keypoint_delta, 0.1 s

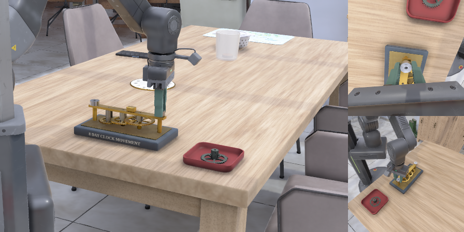R -19 451 1426, 0 100 0, -20 0 -98, 25. Base. Camera 1301, 1 31 95, 100 -4 0

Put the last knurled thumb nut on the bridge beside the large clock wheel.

R500500501516500486484500513 B500500500
